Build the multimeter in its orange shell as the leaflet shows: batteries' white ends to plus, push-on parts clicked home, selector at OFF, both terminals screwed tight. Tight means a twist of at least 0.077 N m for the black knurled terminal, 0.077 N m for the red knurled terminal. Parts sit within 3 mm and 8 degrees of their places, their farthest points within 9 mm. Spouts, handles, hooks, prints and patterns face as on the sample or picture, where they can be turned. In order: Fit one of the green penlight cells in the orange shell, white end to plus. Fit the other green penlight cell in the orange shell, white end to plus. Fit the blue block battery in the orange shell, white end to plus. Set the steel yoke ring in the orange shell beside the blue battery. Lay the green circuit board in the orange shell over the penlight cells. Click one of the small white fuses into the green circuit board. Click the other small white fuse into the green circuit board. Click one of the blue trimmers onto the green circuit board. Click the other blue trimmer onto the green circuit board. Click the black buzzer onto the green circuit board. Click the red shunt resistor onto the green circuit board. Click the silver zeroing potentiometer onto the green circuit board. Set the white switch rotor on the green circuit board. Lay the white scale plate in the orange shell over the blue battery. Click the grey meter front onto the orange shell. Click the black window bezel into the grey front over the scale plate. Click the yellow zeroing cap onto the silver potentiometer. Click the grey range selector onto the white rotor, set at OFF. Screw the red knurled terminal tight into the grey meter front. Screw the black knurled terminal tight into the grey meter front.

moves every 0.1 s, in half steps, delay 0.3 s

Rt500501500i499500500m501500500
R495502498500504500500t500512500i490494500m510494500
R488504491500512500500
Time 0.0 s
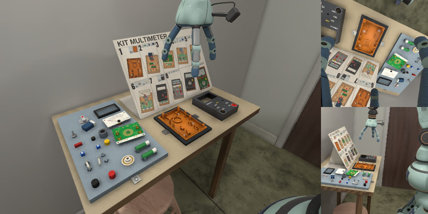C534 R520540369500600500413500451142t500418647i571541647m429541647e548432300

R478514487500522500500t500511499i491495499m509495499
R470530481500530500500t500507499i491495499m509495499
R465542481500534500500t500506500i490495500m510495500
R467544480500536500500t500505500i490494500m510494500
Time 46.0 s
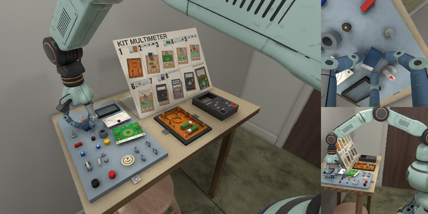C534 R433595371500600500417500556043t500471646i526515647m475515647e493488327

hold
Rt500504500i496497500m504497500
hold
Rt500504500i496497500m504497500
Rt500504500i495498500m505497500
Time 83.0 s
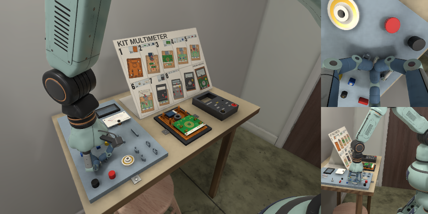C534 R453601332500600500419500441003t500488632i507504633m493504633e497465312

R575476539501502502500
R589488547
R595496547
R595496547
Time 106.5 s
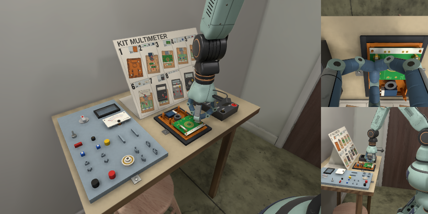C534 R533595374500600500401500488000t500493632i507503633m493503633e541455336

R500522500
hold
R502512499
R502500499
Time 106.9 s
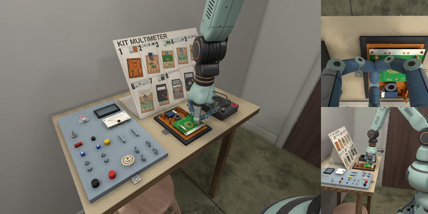C534 R533597374500600500401500488000t500493631i507503632m493503632e541456337

R500486500m504499499
R500476500t500502499m504498498
R500478500
R500490500
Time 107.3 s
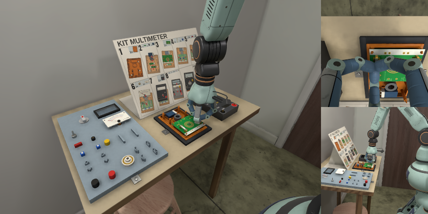C534 R533596374500600500401500488000t500493632i507503632m493504633e541456336

R500498500
hold
hold
R497492499i496499497
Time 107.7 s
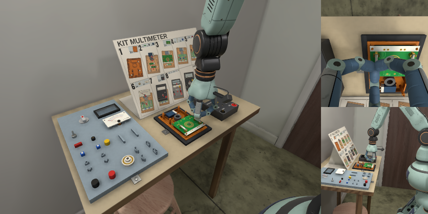C534 R533593374500600500401500488000t500492632i507503633m493504633e542453334

R492482496
R485472495
R480468492
R480474492
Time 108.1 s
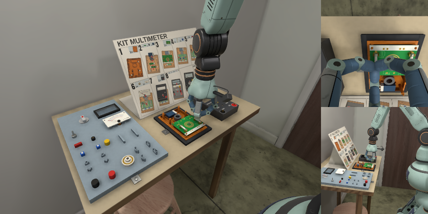C534 R533591374500600500401500488000t500492632i507503633m493504633e542453334

R487484494
R493494498
hold
hold
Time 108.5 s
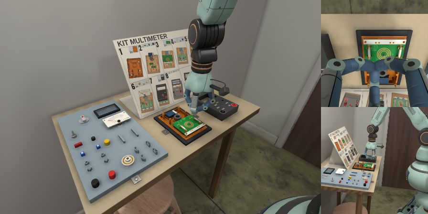C534 R529585372500600500401500488000t500492632i507504633m493504633e541449329

hold
Rt500501500i497499499m503498499
Rt500490508i508505508m492504508
Rt500467517i533520517m467519517
Rt500441516i549529516m450529516
Rt500440507i554531506m447531506
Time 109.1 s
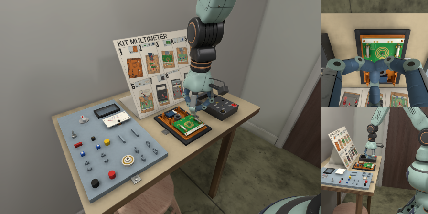C534 R528585372500600500401500488000t500492633i507504634m493504634e541448328

Ri537521497m463521497
Rt500479495i520511495m480512495
hold
hold
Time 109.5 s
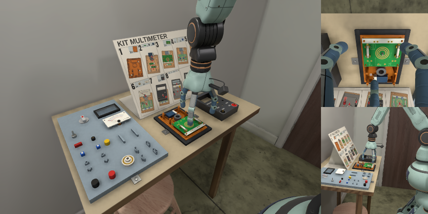C534 R528585372500600500401500488119t500431651i558534651m442533651e541448328

hold
hold
R494494496t500510501i492496500m508495500
R485488493t500513500i490495500m510494500
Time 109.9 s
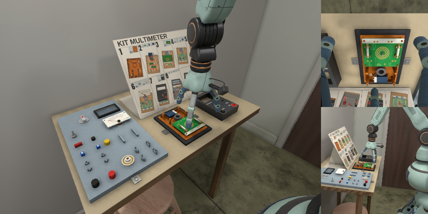C534 R528585372500600500401500488142t500418647i570540647m430541647e541448328

R463488486t500512499i491495499m509495499
R443494478t500508499i492495499m508495499
R425502469t500506500i491495500m509495500
R416506466t500505500i490494500m510494500
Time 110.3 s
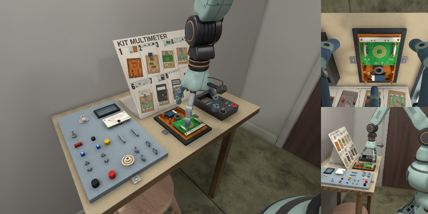C534 R526583371500600500401500488128t500428647i562536647m438536647e540447327

R411508466t500505500i490494500m510494500
R411508464t500506500i490494500m510494500
R413508465t500507500i490494500m510494500
R413508465t500508500i490494500m510494500
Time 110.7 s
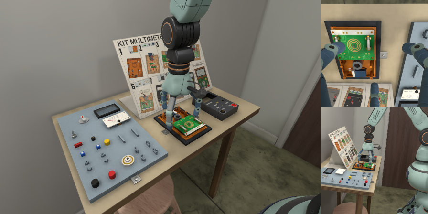C534 R509584365501600500401501488106t500436647i552530647m448530647e533448324

R411510466t500509500i490494500m510494500
R411510466t500509500i490494500m510494500
R413508465t500509500i490494500m511494500
R415508465t500511500i489494500m511494500
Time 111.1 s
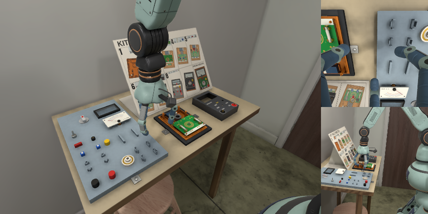C534 R490586357501600500401501488082t500445647i540523647m460523647e523450321

R411508464t500512500i489494500m511494500
R413508465t500512500i489494500m511494500
R414508467t500512500i489494500m511493500
R416510466t500512500i495497500m505497500
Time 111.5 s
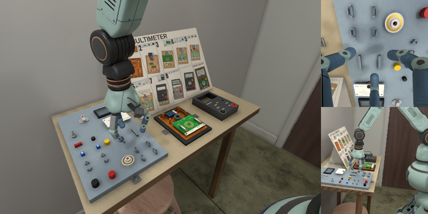C534 R471588350501600500401501488056t500457647i528516647m472516647e513455318

R423510470t500512500i495497500m505497500
R431510474t500512500
R446512479t500507497i488493495m512493495
R460514484t500504500i499499500m501499500
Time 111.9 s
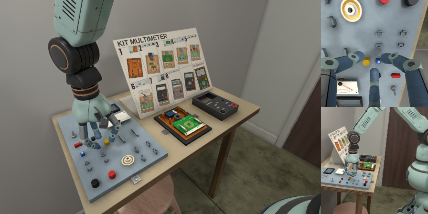C534 R452589342501600500401501488030t500472647i518511647m482510647e503460314

R476514492t500508496i490494494m510494494
R488512496501500502500t500516493i483490488m517490488
Rt500500501i504502501m496503501
Rt500494504i509506505m491506505
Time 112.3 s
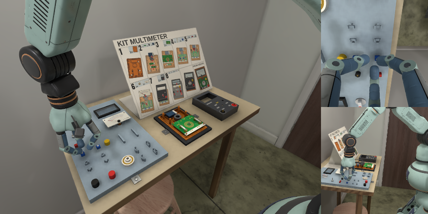C534 R442592338501600500401501488014t500482646i512507645m489506645e496466312

hold
hold
hold
hold
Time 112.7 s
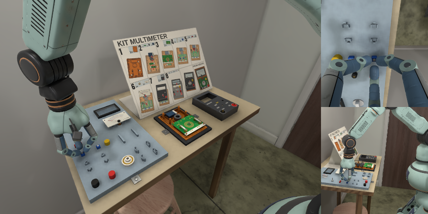C534 R441593338500600500401500488014t500484646i513507645m488507645e495468312

hold
R500506500
R500512500
R500516500
R498514501
R498510501
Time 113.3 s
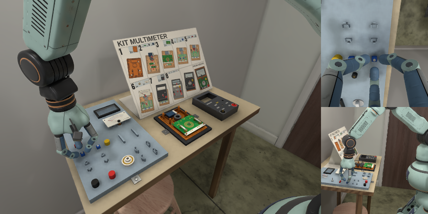C534 R441593338500600500401500488019t500483647i515509647m485509647e495468312

R500506500
hold
hold
hold
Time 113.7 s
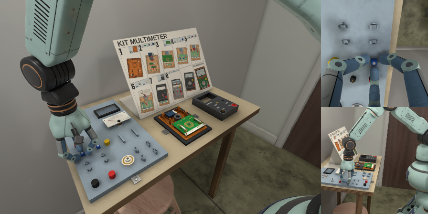C534 R440597338500600500401500488019t500483647i515509647m485509647e494470312

Rt500505500i496497500m504497500
hold
Rt500505500i496497500m505497500
Rt500505500i495497500m505497500
Rt500502499i498499499m502499499
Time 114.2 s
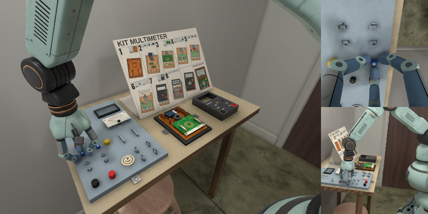C534 R440597338500600500401500488015t500485647i514508647m486508647e494470313

Rt500505497i494497496m506497496
Rt500508495i490494493m510494493
Ri489494493m512494493
hold
